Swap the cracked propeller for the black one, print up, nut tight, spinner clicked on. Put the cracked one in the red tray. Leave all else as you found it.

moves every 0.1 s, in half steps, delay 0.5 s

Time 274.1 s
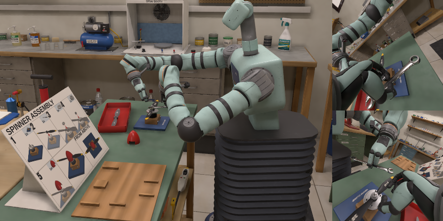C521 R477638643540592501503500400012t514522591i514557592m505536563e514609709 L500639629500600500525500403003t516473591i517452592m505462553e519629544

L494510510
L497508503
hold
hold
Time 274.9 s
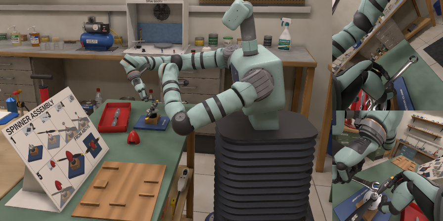C521 R477638643540592501502500400012t514522591i514557592m505536563e514609709 L502642645500600500511500401003t516473591i516452593m505462553e517631557

hold
hold
L503500495
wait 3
L501500498500502500500
L501500498502504500500
L499502496504508499500
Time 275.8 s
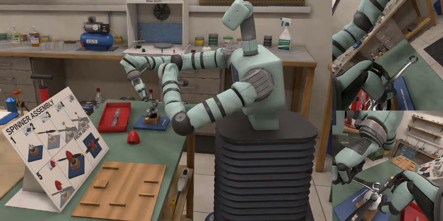C521 R477638643540592501502500400012t514522591i514557592m505536563e514609709 L501642645500600500512500401003t516473591i516452593m505462553e517631557

L497504497505512497500
L497506497505514497500
L499506496504512499500
L499506496504508499500
L499506496502506500500
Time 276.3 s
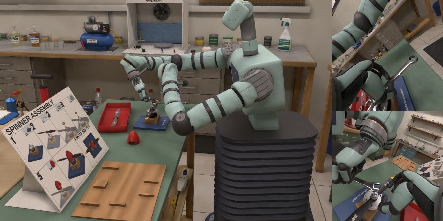C521 R477638643540592501502500400012t514522591i514557592m505536563e514609709 L501642645500600501509501400003t516473591i516452593m505462553e517631556

L501508498
L503508497
L503506497
hold
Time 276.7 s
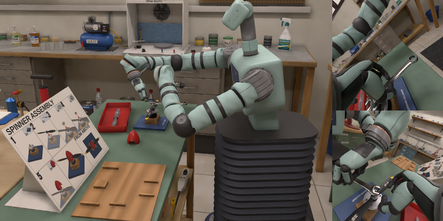C521 R477638643540592501502500400012t514522591i514557592m505536563e514609709 L500643645502600504500504400003t516473591i516452593m505462553e518633556

hold
hold
hold
Rt501505500i501495500 L501500498502502500500
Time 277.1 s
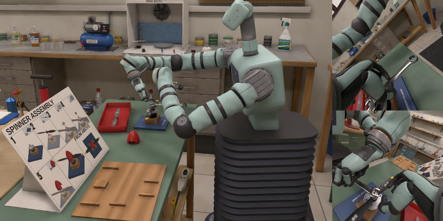C521 R477638643540592501502500400012t514522591i514557592m505536563e514609709 L500645645503600505498505400003t516473591i516452593m505462553e519634556

L501500498501502498500
R506502499i500495500 L502500500499502496500
R508504498 L502498500499502496500
R512506499t500501500 L503498497501502498500
R516508498t499498499i500498499 L503500497501502498500
R520510497t500501498i501496498m500500498 L501502498
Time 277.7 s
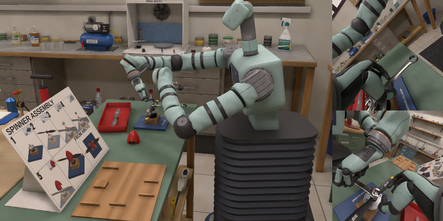C521 R477638643540592501502500400009t514524591i515555592m505536563e514609709 L500645645503600505497505400003t516473591i516452593m505462553e519634556

R520510497t500499500i500499500m500501500
R518510500t500502499i500498499m500500499 L503502497
R514510499500500498500t500501501i499502501m500500501 L503502497
R510508498 L503504497
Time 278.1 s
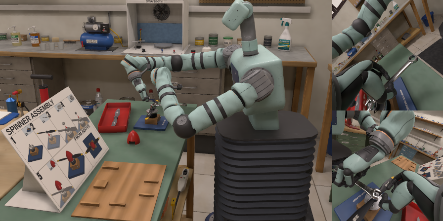C521 R478639644540592501502500400004t515527591i515551592m505536563e515611710 L500645645506600505496505400003t516473591i516452593m505462553e518634557

R508508498
R504508499 L501504498
R503506497
R503506497 L503504497
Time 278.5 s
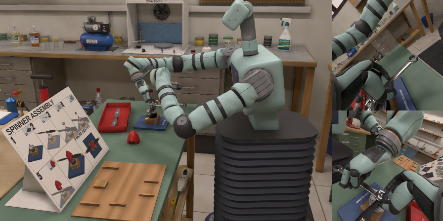C521 R482641644540592501502500400003t515527590i515549591m506536562e516613713 L500645645507600505495505400003t516473591i516452593m505462553e518634557

R504508499 L503504497
hold
R501502498 L502502500
hold
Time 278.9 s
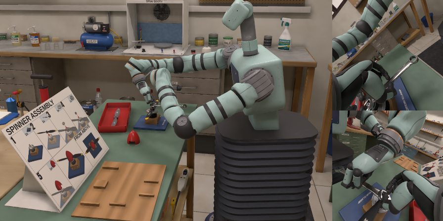C521 R483642644541591500502499400003t515528590i515551592m506536562e517614713 L500646645507600505495505400003t517473591i516452593m505462553e519634557

hold
Lt501492496i501509494
hold
hold
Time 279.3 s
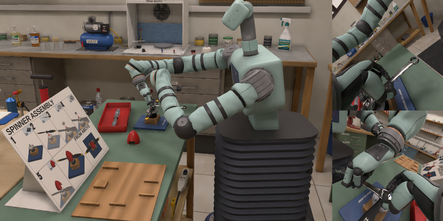C521 R483643644541591501502500400003t515528590i515551592m506536562e517614713 L500646645507600505495505400003t517473591i516452593m505462553e519635557

R504502499 L503500495
hold
R503502497
L503500497
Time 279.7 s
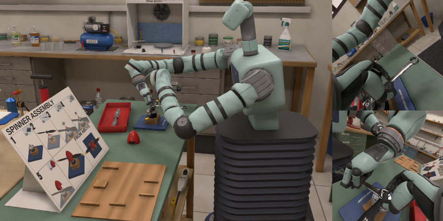C521 R483643644541591501502500400003t515528590i515551592m506536562e517614713 L500646645507600505495505400003t517473591i516452593m505462553e519635557

R503502497
hold
L503500497
hold
hold
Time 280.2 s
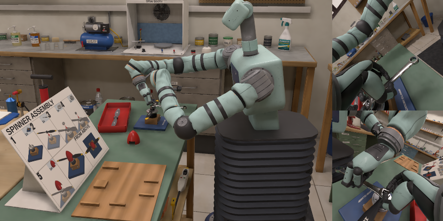C521 R483644644541591501502500400003t515528590i515551592m506536562e517614713 L500646645507600505495505400003t517473591i516452592m505462553e519635557

hold
hold
hold
R503500497
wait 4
L502500500
Lt500492496i501508495
R504502499
hold
hold
R502504500
R501504498
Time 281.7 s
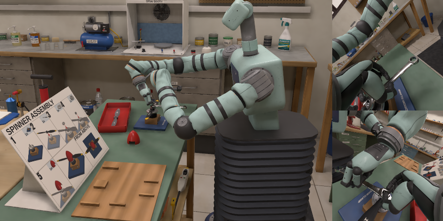C521 R483644643541591501502500400003t515528590i515551592m506536562e517614713 L500646645507600505495505400003t517473591i516452592m505462553e519635557

R503502495
R503502497
R504504499
R504504499
R503504497 L501502498
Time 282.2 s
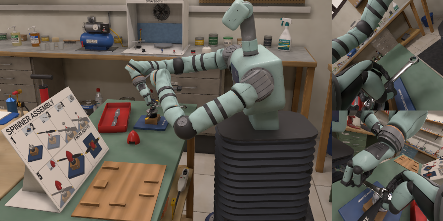C521 R483644644541591501502500400003t515528590i515551592m506536562e517615713 L500646645507600505496505400003t517473591i517452592m505462553e519635557

hold
R503504497
hold
hold
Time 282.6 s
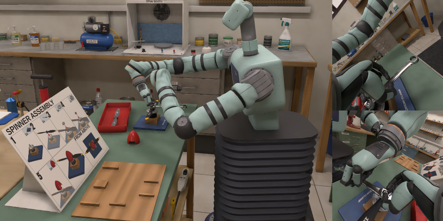C521 R483645644541591501502500400003t515528590i515551592m506536562e517615713 L500646645507600505496505400003t517473591i517452592m505462553e519635557

hold
R502504500t500501500i500499500
R502508500t500504498i500497498m500500498 L503502497t499493497
R503510497t500506497i501494497m500500497
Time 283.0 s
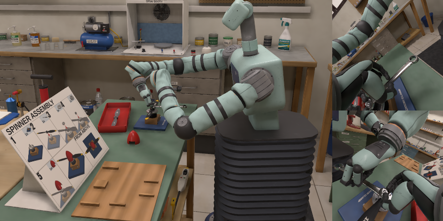C521 R483645643541591501502500400003t515528590i515551592m506536562e517615713 L500646645507600505496505400003t517473591i517452592m505462553e519635557

R503512497 Li500507496
R503514497m500500497 L501502498
R503518497m500500497
Rt500504500
Rt500505500m500500497
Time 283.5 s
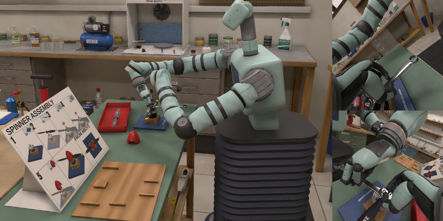C521 R483646644541591500502499400001t515530589i515550591m506536561e517616713 L500647645507600505496505400003t517473591i517452592m505462553e519635557

hold
hold
Rm500500498
hold
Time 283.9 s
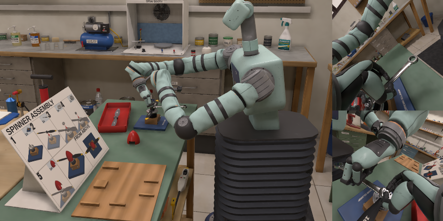C521 R483646643540591500502499400001t516529588i515549590m506537558e517616712 L500647645506600505495505400003t516473591i515452592m505462553e519635557

L497502497
Rm500501499
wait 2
Lt500497498i501503498
Lt499500500i500501500
Lt500501500i500499500
Lt500502500i500498500
Lt500503500i499497500
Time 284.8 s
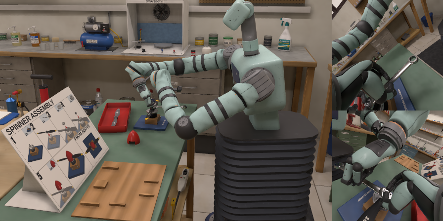C521 R483646643540592500502499400002t516529588i515549590m506537553e517616712 L500647645506600505495505400004t516474591i516452592m505462553e519635557

Lt499506500i499492500m500501503
Lt498509501i498489500m500501506
Lt498506500i499491499m500501506
Lm500500505
Lt500500499m500500504
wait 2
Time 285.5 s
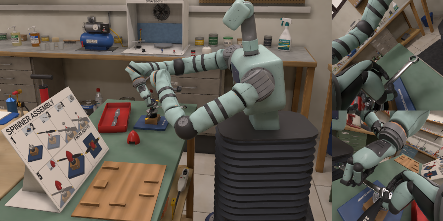C521 R483646643540592500502499400002t516529588i515549590m506537553e517616712 L500647645506600505495505400011t515478591i515446592m505463555e519635557

L504502499
L512502497
L524502497
L536502498e504508507
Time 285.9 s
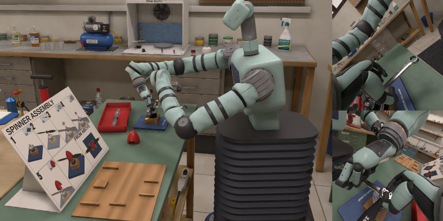C521 R483646643540592500502499400002t516529588i515549590m506537553e517616712 L500647645506600505495505400018t514482591i514439591m505464562e519635557

L545502498498500500500e506510507
L549502497497498503500
L551504496497494505500
L549504497495494505500
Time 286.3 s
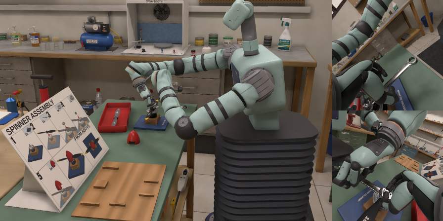C521 R483646643540592500502499400002t516529588i515549590m506537553e517616712 L503647645506600505496505400018t514482590i514439591m505464562e519636556

L540504497495494505500
L526504498497496505500
L514502499499498502500
L508502498
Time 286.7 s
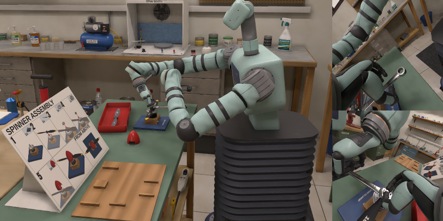C521 R483646643540592500502499400002t516529588i515549590m506537553e517616712 L513647645503600503498503400018t514482590i514439591m505464562e521637555

hold
hold
hold
L500504498
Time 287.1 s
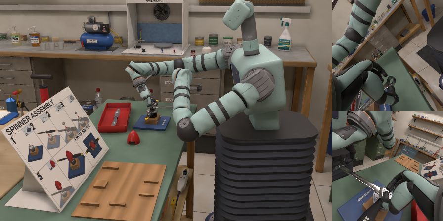C521 R483646643540592500502499400002t516529588i515549590m506537553e517616712 L519647645500600500501500400018t514482590i514439591m505464562e520636555

L500506498
L501508496
L501510496
L500510498
L499508496
R504518499502502500500 L502504489500504500500
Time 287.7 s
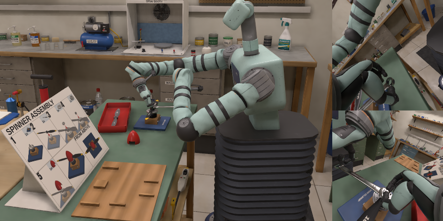C521 R483646643540592500502499400002t516529588i515549590m506537553e517616712 L519648645500600500501500400018t514482590i514439591m505464562e520637555

R504518499502506500500 L502502481500508500500
R502518500502508500500 L500502475500512500500
R502518500502508500500 L498502474500514500500e504504493
R502518500501510498500 L497502470500514500500
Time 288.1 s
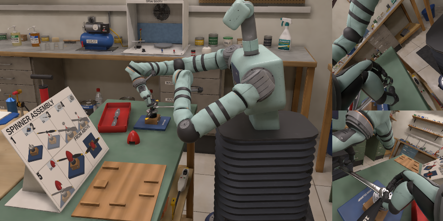C521 R483646643540592500502499400002t516529588i515549590m506537553e517616712 L519649645500600500501500400018t514482590i514439591m505464562e521638554

R504518499500510498500 L495502468500516498500
R504518499500510500500 L492504467500516498500
R504518499502510500500 L492504467500516500500i500502500
R504518499502512500500 L492502467500516500500
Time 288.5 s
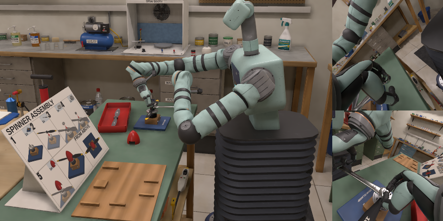C521 R483646643540592499498500400002t515529588i515549590m506537553e518616714 L520649641500600500494500400018t514482590i514439591m505464562e522638551

R504518499502510500500 L490502467500516500500i500504499
R504518499501510498500 L489502470500514500500
R503518497501510498500 L487502472500514500500i501505499
R503518497502508500500 L488504474498512500500
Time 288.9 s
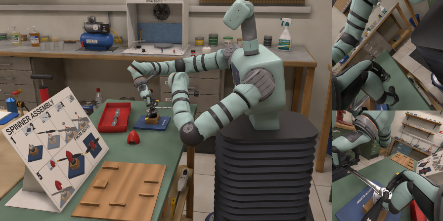C521 R483646643540592495490499400001t516529588i515549590m506537553e519617716 L518650634500600500482501402019t514482590i514437592m505464562e524638545

R505518497502506500500 L489504478498508500500i501506499
L492502485500504500500
Li500507498
L497504495500500500500
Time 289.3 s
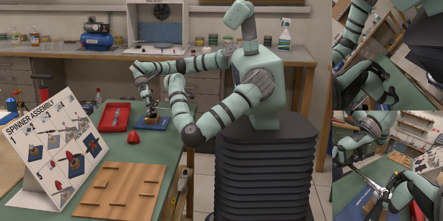C521 R483646644540591492482499402001t516530588i515550590m506537553e520617718 L517649629500600501470501405019t514482590i513437592m505464562e524636541

L497504495i500508498
hold
L496502493i501507498
R505516497502502500500 L492502485500504500500i501507498
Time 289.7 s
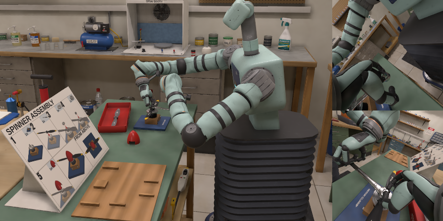C521 R482646643539592490478499402001t516530588i515549590m506537553e521617719 L515649626500600500464500407019t514482590i514437592m505464562e524636540

R505516497502506500500 L489504480500508500500e497502507
L490504484500506500500
hold
hold
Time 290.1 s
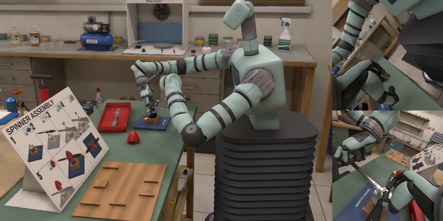C521 R482646644539592490478499402001t516530588i515549590m506537553e521617719 L515649626500600500464500407018t514482590i514439592m505464562e524635540

hold
R505518497501502498500 L493504487500502500500
R505518497501504498500 L488504482500506500500
R505518497502504500500 L488502484i501510498
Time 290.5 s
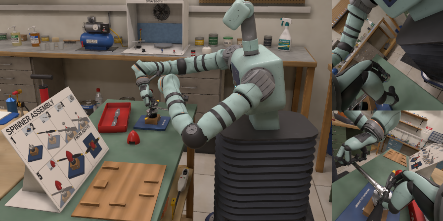C521 R482646644539592489476499403001t516530588i515550590m506537553e521618720 L514649624500600500460500408018t514482590i514438592m505464562e525636539

Li501512497
L494504491500500500500i501513496
Li501514496
Lt499499500i500507498
L500504498500494500500i501505498
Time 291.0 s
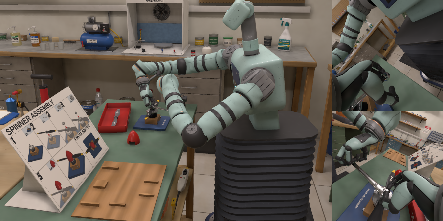C521 R483646644539591488473499404001t516530588i515550590m506537553e522618720 L513649622500600500457500410020t514482590i514435592m505464562e525635539

L503504505500490500500t500496499i501507498m500500498
L507504511500488500500t500495499i501508498m500500497
L507502513502490500500i501507498
L502500510t500496499m500500497
L494498508500500500500i500504499
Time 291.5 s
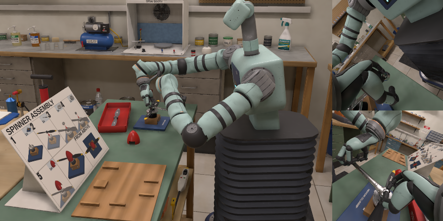C521 R483646643539592488473499404001t516530588i515550590m506537553e522618720 L513649622500600500457500410020t514482590i513434592m505464562e525635539

L480496513500506500500t500504501i499498502m500500504
L466494520500512500500
L455494527500514500500
L451496528500512502500i500499500
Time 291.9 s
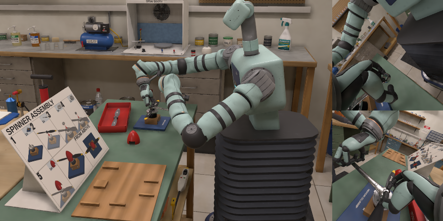C521 R483646643539592488473499404001t516530588i515550590m506537553e522618721 L514649625500600500463500407012t514477589i514441590m505464559e524636540

L456500523
L461502519
L473502515e491498539
L483502508
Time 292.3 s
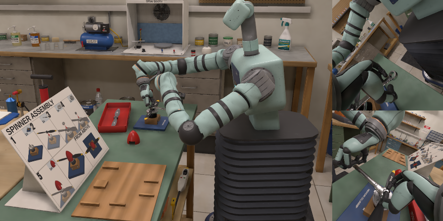C521 R483646643539592488473499404001t516530588i515550590m506537553e522618721 L508648629501600500457500410014t514479590i514441592m505464562e520632547

hold
hold
hold
L502500500t501495500i501505500
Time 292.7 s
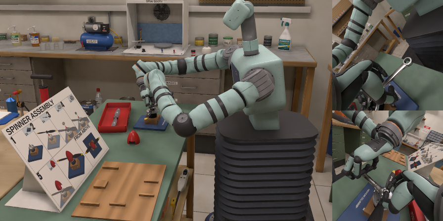C521 R483646643539592488473499404001t516530588i515550590m506537553e522618721 L499648634500600500454500411016t514480590i514440591m505464563e517630554

L504500501
L504500501i501505500
Li500505500
Li500505500
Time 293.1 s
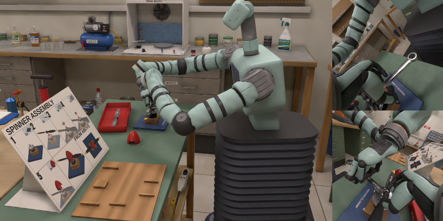C521 R483646643539592488473499404001t516530588i515550590m506538553e522618721 L498648635500600500454500411016t514480590i514440591m505464563e517630555

L501502498t500499500i500505500
Lt500498500i501505500
Lt500497500i501505500
Lt500497500i501505500
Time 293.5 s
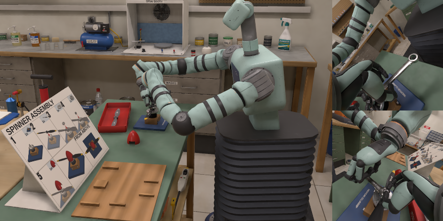C521 R483646643539592488473499404001t516530588i515550590m506537553e522618721 L498647636500600500454500411008t515476590i515446592m505464563e517630555

Lt500497500i500500499
Lt500499499i500503498m500500499
Lt500496497i501506496m500500497
Lt501494496i502509495
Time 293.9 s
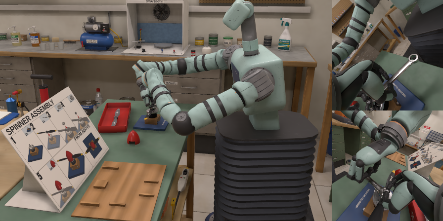C521 R483646643539592488473499404001t516530588i515550590m506537553e522618721 L498647636500600500454500411003t515474590i516451592m505464563e517630555

Lm500500497
R504516499t500502500i501498500 Lt501492497i501509496m500500497
R504512499t499500500i500499500
R503506497t500499500i500501500 Lm500500497
